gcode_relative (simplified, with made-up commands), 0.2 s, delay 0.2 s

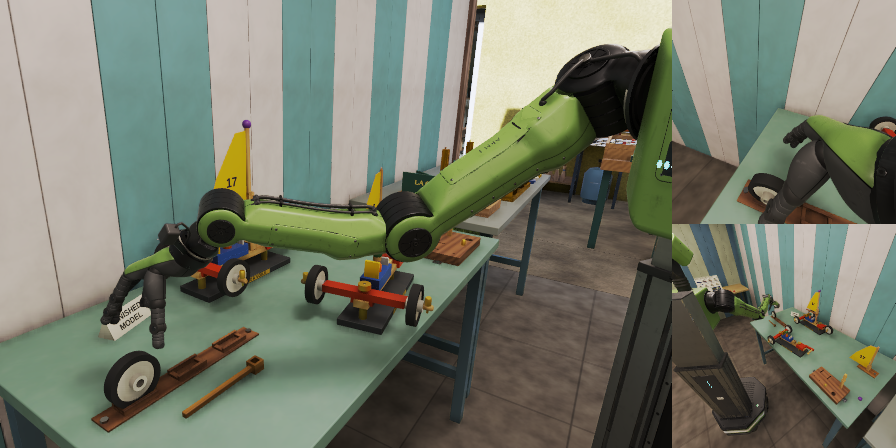R 717 -392 130, 33 21 -92, 53 -85 0, 96, tips 15 -12 123, 23 105 125, 6 107 125, -10 40 66. Base. Camera 703 266 493, -42 -86 -31, -90 43 3

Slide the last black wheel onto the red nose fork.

G91 G1 X0.0 Y0.0 Z0.0 A0.0 B0.0 C0.0 S91.8
M100 (thumb) -0.1 7.3 1.2
M100 (index) -0.1 -9.3 1.5
M100 (middle) -0.2 -8.6 0.1
